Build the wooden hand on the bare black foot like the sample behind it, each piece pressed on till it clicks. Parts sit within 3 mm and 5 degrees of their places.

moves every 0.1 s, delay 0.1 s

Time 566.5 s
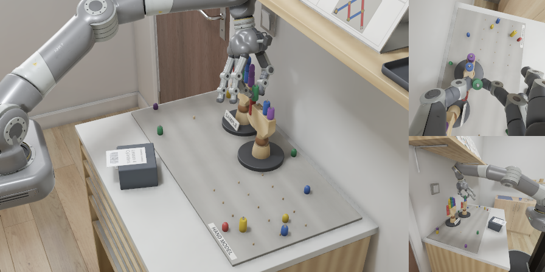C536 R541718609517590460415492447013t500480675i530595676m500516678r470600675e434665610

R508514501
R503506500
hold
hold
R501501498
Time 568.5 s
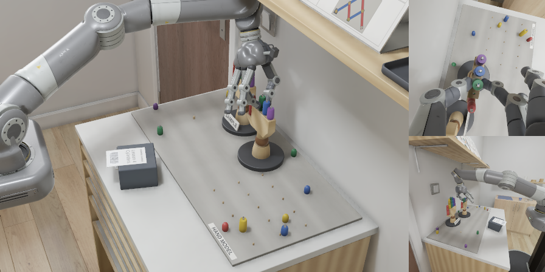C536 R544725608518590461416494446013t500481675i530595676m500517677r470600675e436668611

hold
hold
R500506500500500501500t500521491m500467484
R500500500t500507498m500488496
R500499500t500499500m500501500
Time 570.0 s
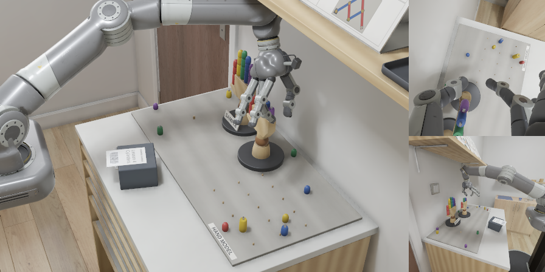C536 R551720576518592466420493441035t500470676i530622659m500528678r470624658e440658601

R470519455500499500500i500503498
R466520456500500501500r500501499
R465521457500500501500r500505496
R465523457500499501500r500505496
R466524458500499501500
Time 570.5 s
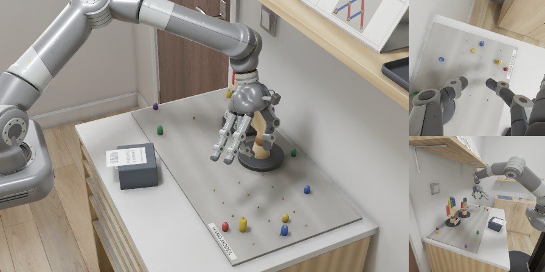C536 R535730554518593467421494439035t500470676i530625657m500528678r470624658e431649604

R467527460501498501500
R469530461501497501500
R472533463500496501500
R476535467500495501500
R483532477500496501500
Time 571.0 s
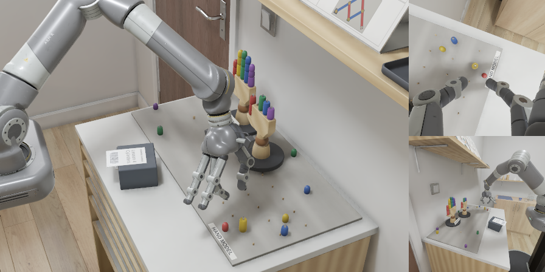C536 R519747533518594470425494434035t500470676i530625657m500528678r470624658e428641600

R491525487500498501500
R496515495500499500500
hold
hold
hold
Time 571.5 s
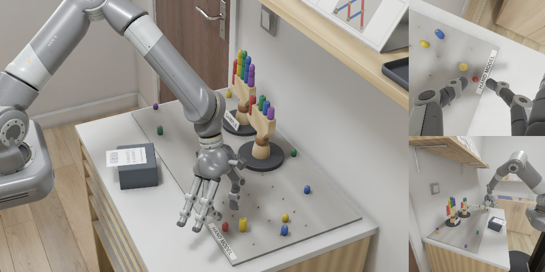C536 R515756527519594471428494431036t500470676i530625657m500529678r470624658e432641596

R500514500t500502500m500497500r500501499
R500527500t500505500m500495500
R500528500m500495500
R500522500t500505500m500495500
R499513500t500505500m500495500r500502498
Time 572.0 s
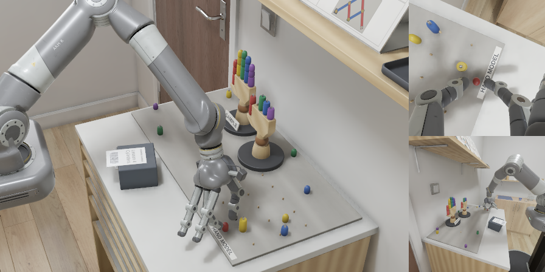C536 R515767527519594471427493432026t500474676i530625657m500524678r470623659e437646596

R500506500t500504500m500495500
Rt500504500m500495500
Rt500504500m500495500
R500500500t500504500m500495500
Rt500504500m500494500
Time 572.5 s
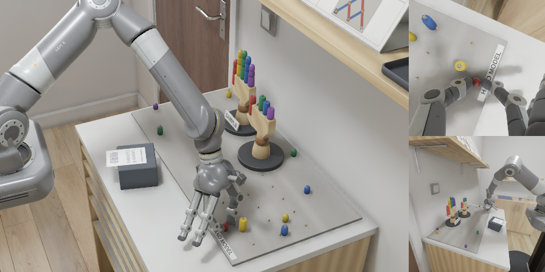C536 R515769527519594471427493432015t500479676i530625657m500517678r470622659e437646596

Rt500504499m500492497
Rt500514494i500496503m500477489r500499500
R500498500t500524489i500493506m500464479r500496504
R500487501t500527486i500492507m500461476r500493506
R501475506t500527487i500492506m500461477r500493505
R501468526500501501500i500492506r500493505
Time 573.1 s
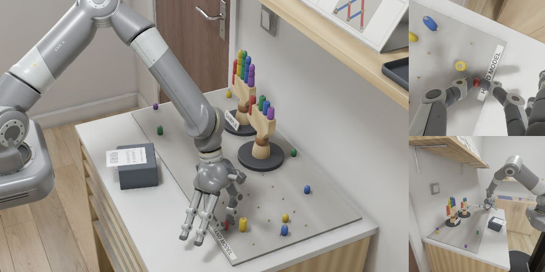C536 R515766528519594471427493432009t500481675i530619662m500514677r470617664e436645596

R502467547500503501500i500492506r500493505
R503468556499504500500i500492505r500492505
R504469555499504500500i500492505
R505470554500504501500i500496503
R505470554500504501500i500495503r500496502
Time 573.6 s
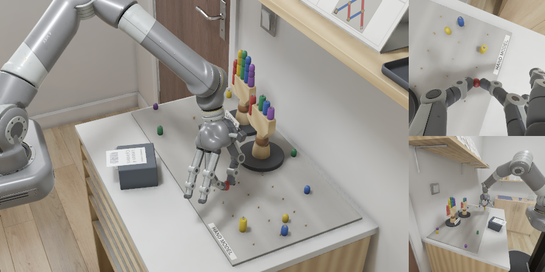C536 R516749550518594470424493435009t500482675i530606671m500514677r470606671e421645608

R504468553500503500500i500496502r500496502
R503466552500502500500i500501499r500496502
R503464550r500496502
R505464549
R509467551500501501500r500497501
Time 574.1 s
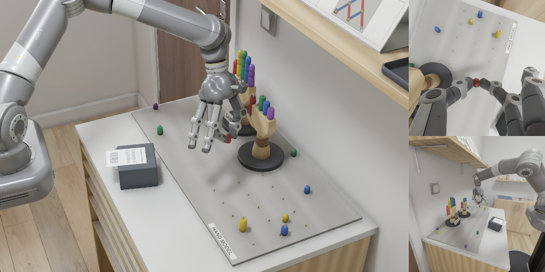C536 R518730579516594468421493439009t500482675i530601675m500514677r470600674e411646614

R514471551
R521480549501502500500r500497501
R526488546501502500500r500497501
R528495539500502500500
R527500533501503500500
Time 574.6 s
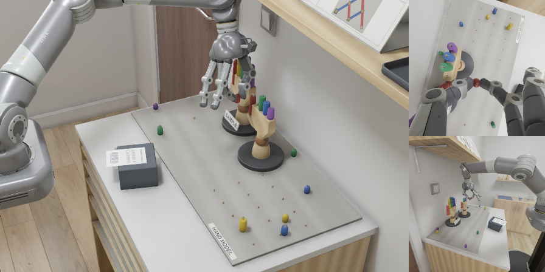C536 R527716606514594468419492442009t500482675i530603674m500514677r470596676e419652614

R525504528501503500500
R520508520
R513512513501501500500
R506507507
R502503502
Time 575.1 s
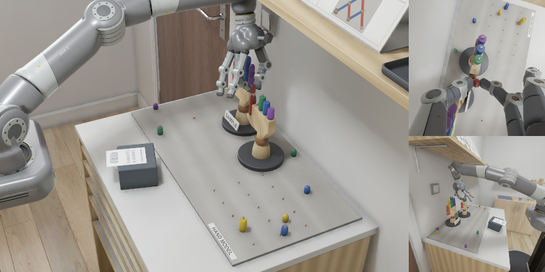C536 R538719619513593467416492446009t500482675i530603674m500514677r470595676e437665608

hold
hold
hold
R500501499
R500503499
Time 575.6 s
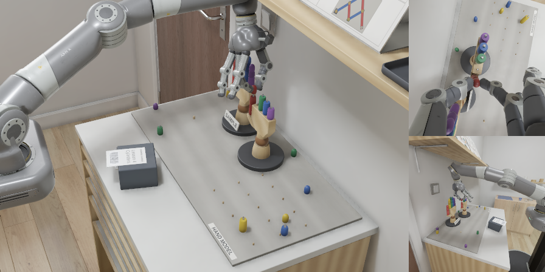C536 R538719620513594468416493446009t500482675i530603674m500514677r470595676e438665608

R500505500
R500509500
R500511500
R500510500
R500509500500500500500
